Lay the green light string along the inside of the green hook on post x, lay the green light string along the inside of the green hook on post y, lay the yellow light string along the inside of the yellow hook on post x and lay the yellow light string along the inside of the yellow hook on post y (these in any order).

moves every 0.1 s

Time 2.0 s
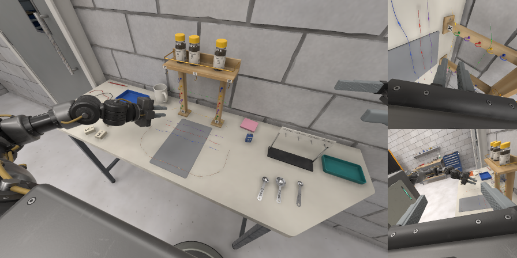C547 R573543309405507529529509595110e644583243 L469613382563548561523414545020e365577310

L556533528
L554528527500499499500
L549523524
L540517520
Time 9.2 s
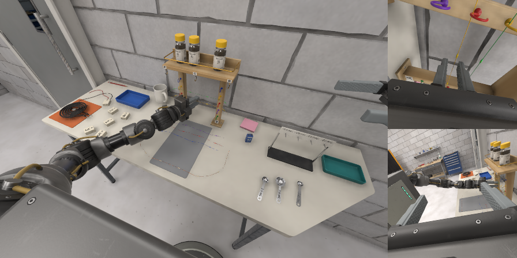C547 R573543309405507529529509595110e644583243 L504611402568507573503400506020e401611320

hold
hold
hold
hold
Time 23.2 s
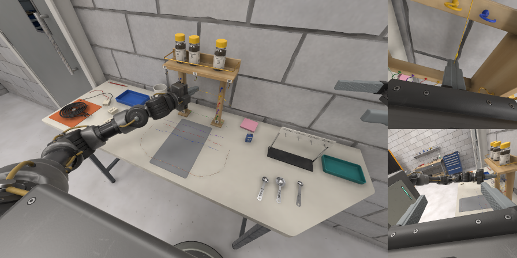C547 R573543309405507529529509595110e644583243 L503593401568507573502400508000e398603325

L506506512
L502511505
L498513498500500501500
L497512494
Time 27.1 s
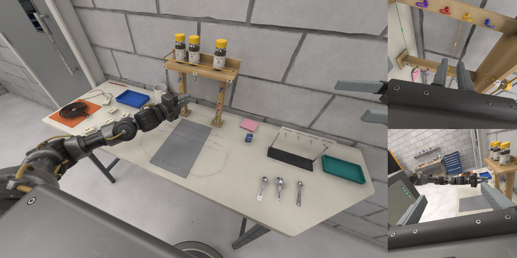C547 R573543309405507529529509595110e643583243 L493599391568507573503400506020e386604316

done
